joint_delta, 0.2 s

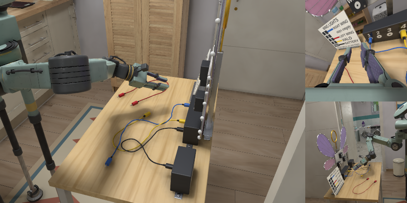R joints 12 109 -105 133 23 -67 -38, 613 420 137, 67 61 -43, 36 -77 -53, 26. Torso joints 616. Base. Camera 1003 -451 675, -37 74 -55, 89 45 1

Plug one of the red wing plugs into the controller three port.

R439511488482614375462500 B500500500
